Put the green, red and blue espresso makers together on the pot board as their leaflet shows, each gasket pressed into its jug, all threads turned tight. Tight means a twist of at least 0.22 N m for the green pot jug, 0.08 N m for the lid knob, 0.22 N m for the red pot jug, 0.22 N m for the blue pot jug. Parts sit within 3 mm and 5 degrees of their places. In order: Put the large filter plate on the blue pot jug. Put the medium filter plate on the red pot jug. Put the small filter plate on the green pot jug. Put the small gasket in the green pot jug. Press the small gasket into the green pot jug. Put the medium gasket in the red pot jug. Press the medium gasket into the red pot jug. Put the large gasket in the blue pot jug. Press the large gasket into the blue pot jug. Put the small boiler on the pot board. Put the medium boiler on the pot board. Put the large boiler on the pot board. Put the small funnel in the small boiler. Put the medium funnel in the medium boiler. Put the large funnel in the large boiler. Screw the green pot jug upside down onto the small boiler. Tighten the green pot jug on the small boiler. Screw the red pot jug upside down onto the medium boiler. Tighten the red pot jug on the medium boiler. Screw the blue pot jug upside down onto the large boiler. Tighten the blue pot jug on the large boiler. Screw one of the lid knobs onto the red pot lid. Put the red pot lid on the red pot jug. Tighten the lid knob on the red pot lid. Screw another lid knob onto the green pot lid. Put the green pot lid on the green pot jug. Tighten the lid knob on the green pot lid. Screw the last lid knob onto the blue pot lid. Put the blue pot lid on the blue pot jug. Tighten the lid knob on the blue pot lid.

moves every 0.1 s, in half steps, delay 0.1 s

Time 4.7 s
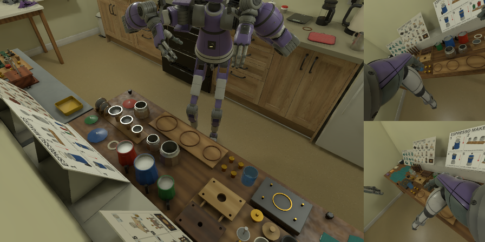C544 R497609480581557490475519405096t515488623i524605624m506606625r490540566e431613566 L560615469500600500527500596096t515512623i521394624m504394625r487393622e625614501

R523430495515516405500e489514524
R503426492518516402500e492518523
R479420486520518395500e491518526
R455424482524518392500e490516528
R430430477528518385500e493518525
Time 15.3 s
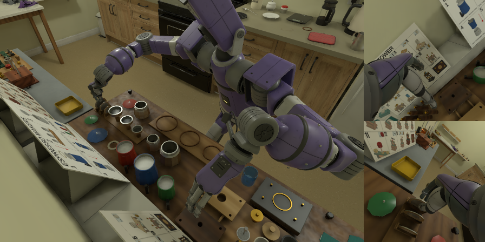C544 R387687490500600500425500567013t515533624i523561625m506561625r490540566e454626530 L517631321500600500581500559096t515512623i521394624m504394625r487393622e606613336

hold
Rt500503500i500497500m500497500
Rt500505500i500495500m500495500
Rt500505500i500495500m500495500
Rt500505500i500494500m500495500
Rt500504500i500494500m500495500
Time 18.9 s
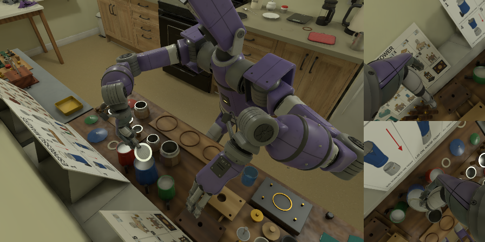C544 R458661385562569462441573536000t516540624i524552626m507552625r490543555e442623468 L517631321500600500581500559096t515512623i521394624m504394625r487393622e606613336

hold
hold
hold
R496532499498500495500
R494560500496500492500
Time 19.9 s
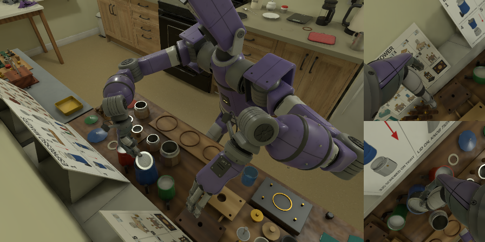C544 R458673384564565460444576534000t516540624i524552626m507552625r490543555e444630469 L517631321500600500581500559096t515512623i521394624m504394625r487393622e606613337

hold
hold
hold
Rt501505499i499497499m500497499
Rt500501500i500499500m501500500
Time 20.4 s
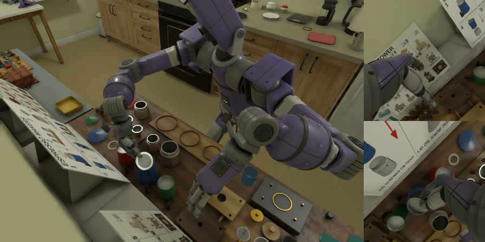C544 R458674384564566460444575534000t516540624i524552626m506552625r490543555e444631469 L517631321500600500581500559096t515512623i521394624m504394625r487393622e606613337

Rt500499500i500501500m500501500
Rt500499500i500502500m500502500
Rt500498500i500503500m500502500
Rt500497500i500503500m500503500
Rt500494500i500507500m500506500r500499504
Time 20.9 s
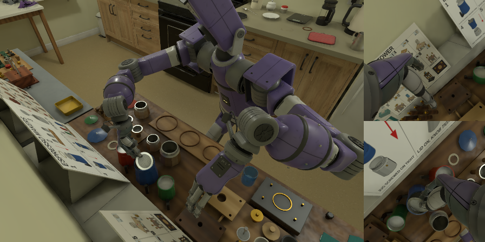C544 R458674384564566460444575534002t516538625i524555626m507554625r490543555e444631469 L517631321500600500581500559096t515512623i521394624m504394625r487393622e606613336

Rm499506500r500497506
Rr500497507
Rt499499500r500499506
Rr500500504
Rr500501503
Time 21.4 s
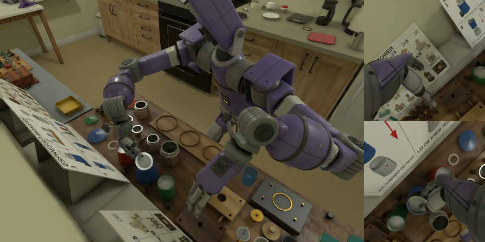C544 R458674384564566460444575534014t515532625i524562626m506561625r490540564e444631469 L517631321500600500581500559096t515512623i521394624m504394625r487393622e606613336

R497498503r500500502
R492492506
R487486506
R487482508
R487476508
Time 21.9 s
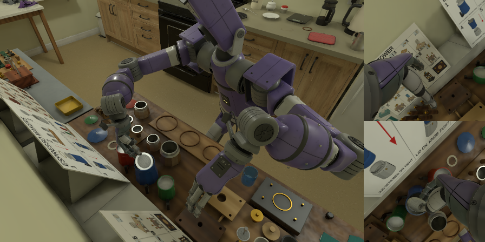C544 R456672385564566460444575534014t515532625i524562626m506561625r490540566e443630470 L517631321500600500581500559096t515512623i521394624m504394625r487393622e606613337

R487464508
R489460507
R492468504
R495480502e496482499
hold
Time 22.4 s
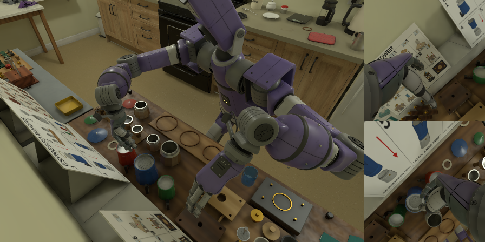C544 R453663387564566460444575534014t515532625i524562626m506561625r490540566e442626471 L517631321500600500581500559096t515512623i521394624m504394625r487393622e606613337

hold
hold
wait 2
R478504539508502507500
R453508579514504515500
R446508593515504518500
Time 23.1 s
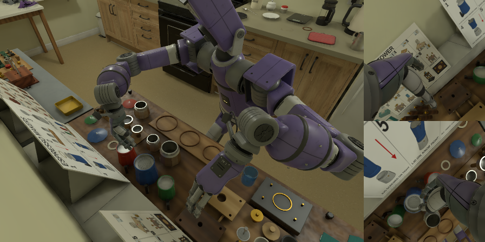C544 R451663390562568462443573537014t515532625i524562626m506561625r490540566e441624474 L517631321500600500581500559096t515512623i521394624m504394625r487393622e606613336

R445510595517504519500
R447510589517504519500
R446510591515504518500e500484566
R446510593515502518500e504484567
R446510591515502518500e508490562
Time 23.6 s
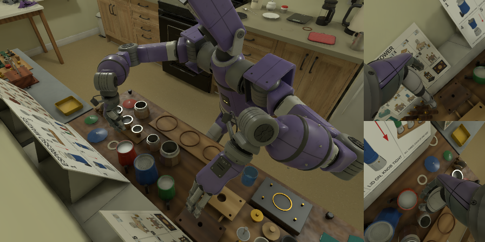C544 R435667416548583470433556549014t515532625i524562626m506561625r490540566e440621492 L517631321500600500581500559096t515512623i521394624m504394625r487393622e606614336

R446510591517504519500e510492561
R449512590517504519500e511492557
R449510590515504518500
R446510591514506520500
R446512591514506520500
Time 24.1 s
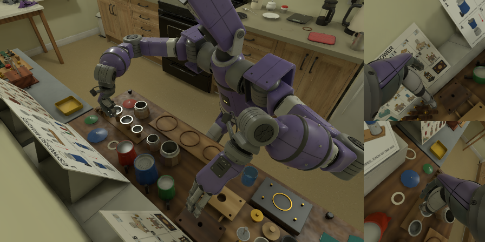C544 R420670442531593481427537557014t515532625i524562626m506561625r490540566e443619509 L517631321500600500581500559096t515512623i521394624m504394625r487393622e606614336

R447512589514504520500
R449512590514504520500
R447512594514504520500
R448512592514504520500e524494545
R450512586512506519500e523492538
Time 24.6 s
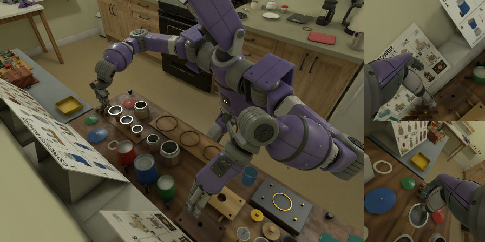C544 R404673468513599493425515564014t515532625i524562626m506561625r490540566e449619524 L517631321500600500581500559096t515512623i521394624m504394625r487393622e606614336

R458508570509504516500
R469506551509502512500
R484504528504502508500
hold
hold
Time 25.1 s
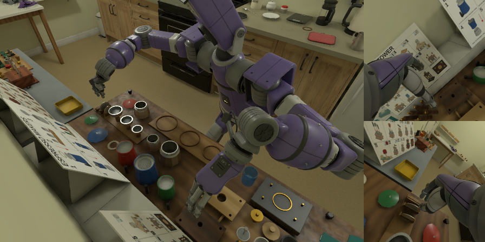C544 R394675485500600500426500567014t515532625i524562626m506561625r490540566e454618531 L517631321500600500581500559096t515512623i521394624m504394625r487393622e606613337

hold
hold
R499528497
R497554497
R496558499500498500500
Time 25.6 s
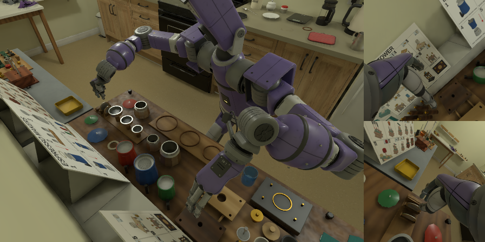C544 R394680484500600500426500567014t515532625i524562626m506561625r490540566e453618530 L517631321500600500581500559096t515512623i521394624m504394625r487393622e606613337

R498548499
R500534500
R502522501
R500508500
R500502500
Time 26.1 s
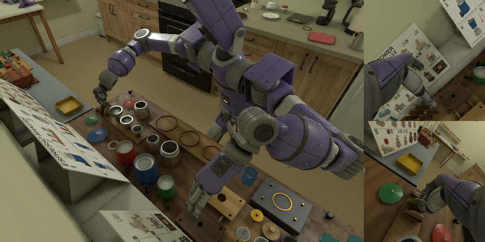C544 R393689484500600500425500566014t515532625i524562626m506561625r490540566e453622529 L517631321500600500581500559096t515512623i521394624m504394625r487393622e606613337

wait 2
Rt500506500i500493500m500495500
hold
Rt500506500i499493499m500495500
Rt500505500i499493499m500495500
Rt500505500m500495500
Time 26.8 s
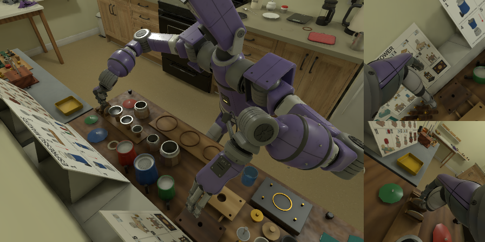C544 R393690484500600500425500566002t515538625i524555626m506556625r490540566e453622529 L517631321500600500581500559096t515512623i521394624m504394625r487393622e606613337

Rt500502500i500499500m500495500
Rt501506498i499498499m500499499r500500499
Rt501511496i499496498m500498498r500500497
Rt501512495m500498497
Rt501511496i499494498m500495498r500500497
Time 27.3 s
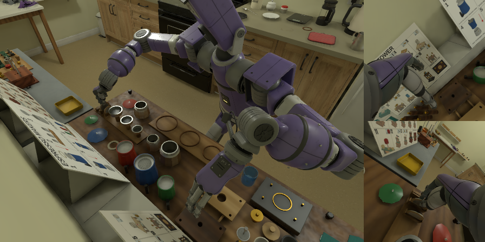C544 R393689484500600500425500567000t515540625i524553626m506554625r490540565e453622529 L517631321500600500581500559096t515512623i521394624m504394625r487393622e606613337

R500488500i498493498r500500497
R500468500m499495498
R501450496r500500497
R503438491499500497500
R512432477496498492500r500501497
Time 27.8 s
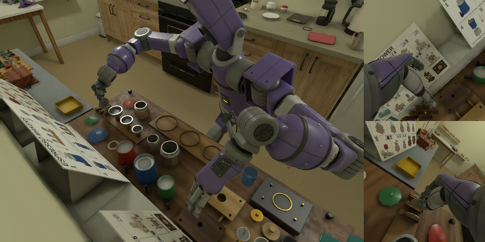C544 R393683484500600500425500567000t515541624i523553626m506553625r490540561e453620530 L517631321500600500581500559096t515512623i521394624m504394625r487393622e606613337

R523428453493498489500e489478488
R534436429489496483500e479482469
R541454415487494478500r500501498e474486459
R546474406485494476500
R546490406485494478500
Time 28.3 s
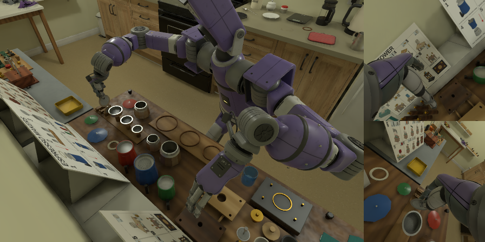C544 R403666467514599491424517563000t515541624i523553626m506553625r490542557e449616524 L517631321500600500581500559096t515512623i521394624m504394625r487393622e606614336

R547498404485494478500r500502499
R548502402483494477500
R548504400483494477500
R547504404483494477500
R547504404481496476500e487506442
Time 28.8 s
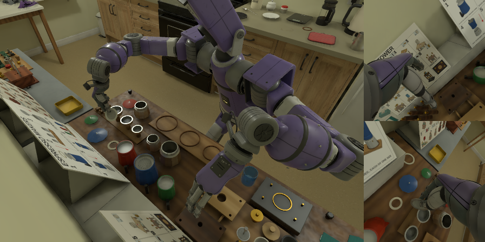C544 R417665439536591478427542554000t515541624i523552626m506553625r490544555e443618509 L517631321500600500581500559096t515512623i521394624m504394625r487393622e605614336

R549504403481496476500
R549504405482496479500
R550504401482494479500
R541502415483496481500
R532502433486498485500
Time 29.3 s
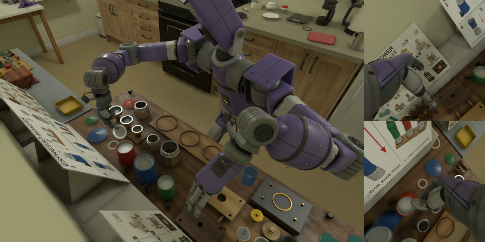C544 R431665412555576466436565542000t515541624i523552626m506553625r490544555e440621492 L517631321500600500581500559096t515512623i521394624m504394625r487393622e606613336

R520502461491498490500
R508502484
R501500498
hold
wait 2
R498530499500502494500e501508503
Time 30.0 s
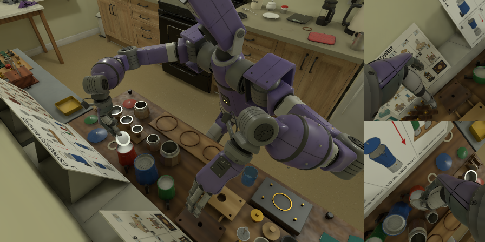C544 R435665405560571463440570538000t515541624i523552626m506553625r490544555e440624486 L517631321500600500581500559096t515512623i521394624m504394625r487393622e606613336

R496558499500504489500
R496552499498504493500
R498536499
R499522502500500500500
R502514501
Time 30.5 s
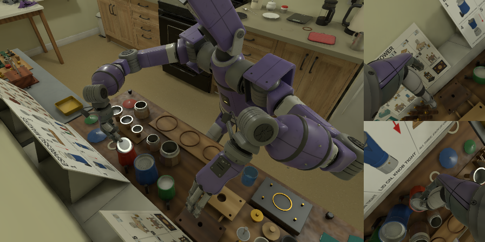C544 R434675404563568461444574539000t515541624i523552626m506553625r490544555e441628486 L517631321500600500581500559096t515512623i521394624m504394625r487393622e606613336

R500506500
R500502500
hold
hold
Rt500508498i499495498m500497499
Rt500503499i500498499m500499499
